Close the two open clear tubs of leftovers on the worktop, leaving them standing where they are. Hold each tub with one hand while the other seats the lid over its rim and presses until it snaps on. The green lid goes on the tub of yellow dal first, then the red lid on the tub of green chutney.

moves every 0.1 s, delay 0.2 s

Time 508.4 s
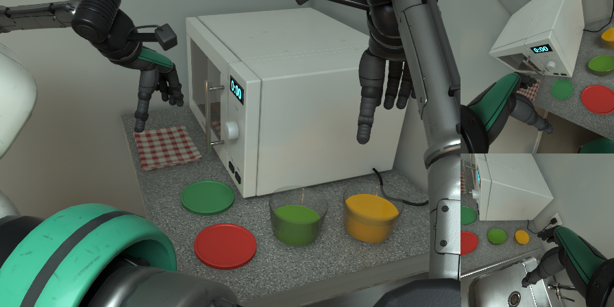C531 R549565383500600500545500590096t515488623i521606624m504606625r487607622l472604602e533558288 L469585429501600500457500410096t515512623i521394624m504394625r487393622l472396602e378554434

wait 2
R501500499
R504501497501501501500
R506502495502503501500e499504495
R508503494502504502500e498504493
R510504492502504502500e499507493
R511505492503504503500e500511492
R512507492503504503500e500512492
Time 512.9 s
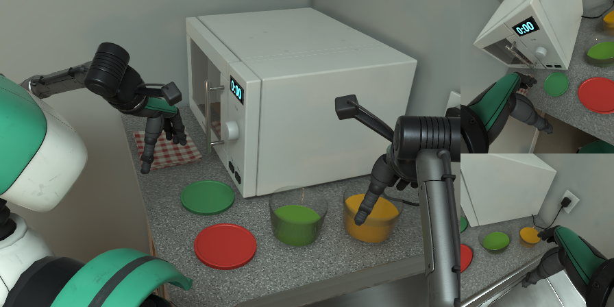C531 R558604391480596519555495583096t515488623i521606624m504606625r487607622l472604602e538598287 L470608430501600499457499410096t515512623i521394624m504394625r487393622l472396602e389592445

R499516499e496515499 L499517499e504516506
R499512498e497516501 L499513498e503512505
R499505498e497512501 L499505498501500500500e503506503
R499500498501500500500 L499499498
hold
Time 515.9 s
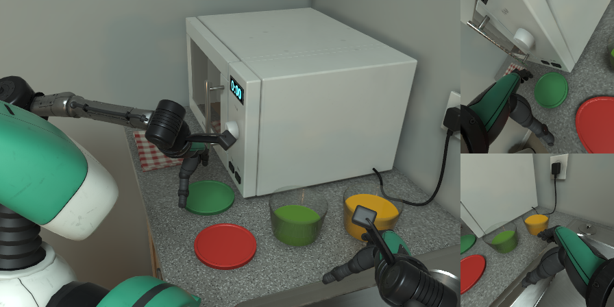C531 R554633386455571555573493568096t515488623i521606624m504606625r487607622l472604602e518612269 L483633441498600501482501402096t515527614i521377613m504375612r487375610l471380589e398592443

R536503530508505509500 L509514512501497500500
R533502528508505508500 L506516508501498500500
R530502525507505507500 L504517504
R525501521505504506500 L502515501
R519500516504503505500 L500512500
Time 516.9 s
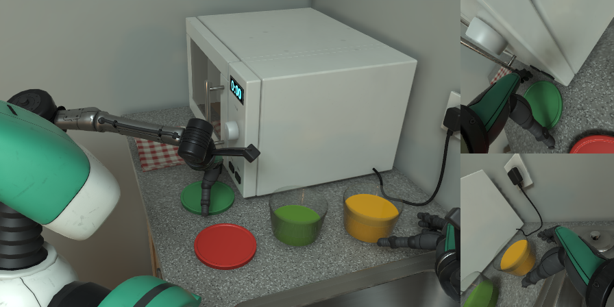C531 R583637409449543574583500556096t515488623i521606624m504606625r487607622l472604602e539620290 L490646451497600502489502401096t515531612i521376612m504375613r487375610l471380589e405598443

hold
L500500500500499500500
L499502500
L498504499
L498505500
L499504500
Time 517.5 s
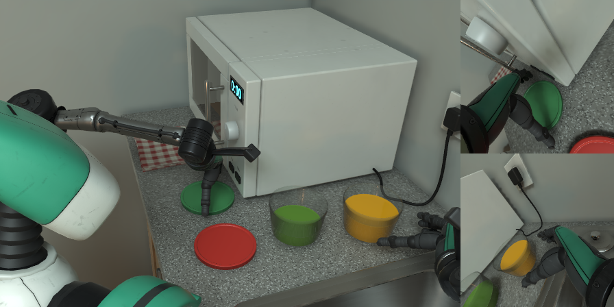C531 R583637409449543575583500556096t515488623i521606624m504606625r487607622l472604602e539620290 L490646451497600502490502401096t515531612i521376612m504375613r487375610l471380589e405598443

hold
L500501499
L500501500
L500501500t500495503i500505504m500505504r500506504l501505505
Lt500490506i500511508m500511508r500512508l501510509
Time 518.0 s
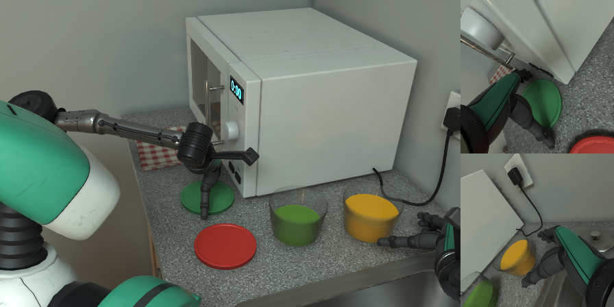C531 R583637409449543575583500556096t515488623i521606624m504606625r487607622l472604602e539620290 L490648451497600502490502401096t515531612i521376612m504375613r487375610l471380589e405599444

Lt500488507i500512508m500512509r500512508l501510509
Li500507504m500505504r500505503l500505504
Li500502501m500505503r500503502l500502502
Lt500503498i500503501m500503500r500505503l500504503
Lt500504496i500504502
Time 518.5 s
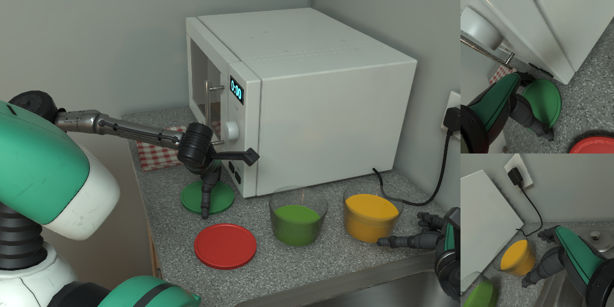C531 R583637409449543575583500556096t515488623i521606624m504606625r487607622l472604602e539620290 L490648451497600502490502401096t515521618i521387620m504384621r488387618l472389598e405599444

Ll500503502
Lt500496501i500505502m500506502r500505501l500504503
Lt500496502i500505503m500506503r500504501
Li500505502l500501501
Lr500503501l500501500
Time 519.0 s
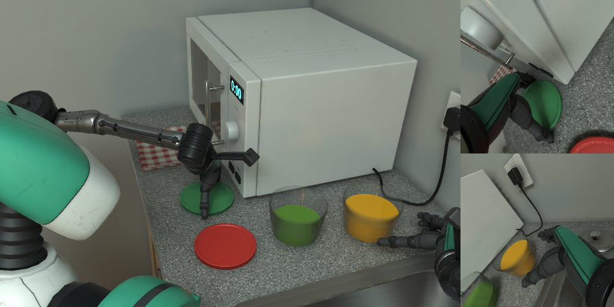C531 R583637409449543575583500556096t515488623i521606624m504606625r487607622l472604602e539620290 L490648451497600502490502401096t515524616i521389621m504385620r488392621l472394601e405599444

Lt499499500l500499500
hold
hold
R494501509 L499494499
R487503519501501500500 L497486497498500499500
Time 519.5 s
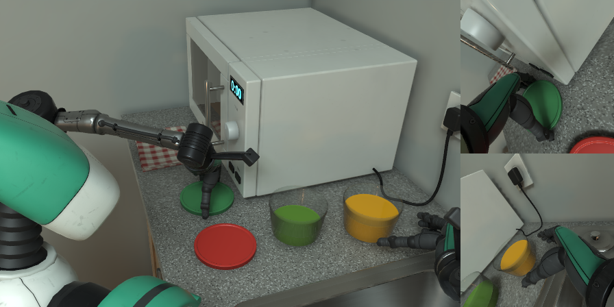C531 R583637409449543575583500556096t515488623i521606624m504606625r487607622l472604602e539620290 L490647451497600503490503401096t516522617i521390622m504386622r487393621l472397603e405599444

R484504523 L491478490498502496500
R485504521 L484475481498505493500
R488502517 L477477472497507489500e467494507
R490502513t500502501i500498501m500497500r500497500l500498501 L475481466496508487500e463496507
R495501507t500508501i500492501m500492500r500492500l500494503 L486479464496509486500t498499500r501503501
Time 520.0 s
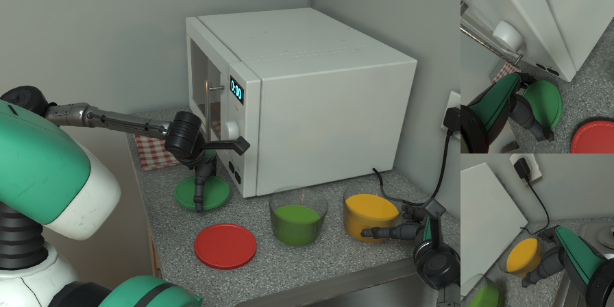C531 R578639418450542575583500556096t515488623i521606624m504606625r487607622l472604602e541620293 L486639446503600501486501401096t516522617i521390622m504389623r487393621l472397603e400597445

Rt500511501i500499500m500488500r500488500l500492504 L502476466496509487500
R500500500t500503501m500488500r500488500 L520473474497507489500
Rt500505501i500495501m500501500r500496500 L533472481498506492500
Rt500510502i500492502m500500501 L539472484498505493500
Rm500501500 L540473486498505493500e527490488
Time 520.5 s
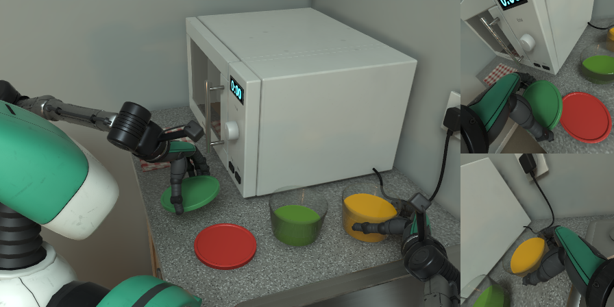C531 R575640421450542575583500556096t515491623i521605624m504599625r488595622l472597606e543620295 L485627429526596493471500404096t515522617i521391622m504389623r488393621l472397603e390595446

Rm500499500 L540473487498504493500e525490487
R499500500 L540473487498504492500e526492486
R493500499 L542476490498505491500
R487500499 L545481494498506490500
R484500499 L547490501497506489500
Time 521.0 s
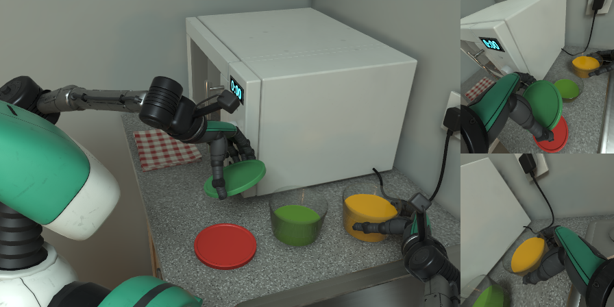C531 R575640422450542575583500556093t515493624i521603625m504600625r488594622l472596607e542620295 L507612421537592486463501407096t515522617i521391622m504389623r488393621l472397603e405590440

R486500499 L548498507497507488500e521512494
R491500500 L548504512497507488500e514505493
L547508514497507487500e513499491
L546508515497507487500e514501490
L544508515497507488500e521511490
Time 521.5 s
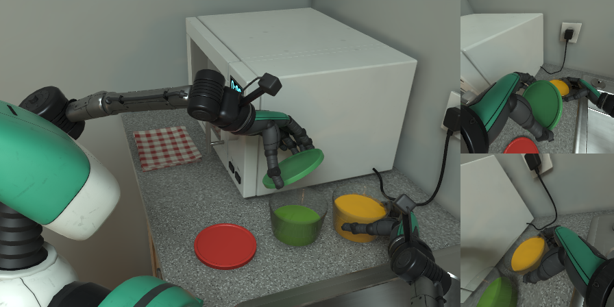C531 R569640421450542576583500555092t515495624i521603624m504600625r487594622l472596607e541619292 L533607421551583476452505412096t515522617i521391622m504389623r488393621l472397603e418593434

L539507514498506489500
L533507512498504491500
L526505509498503492500
L520504507499503494500
L511502505
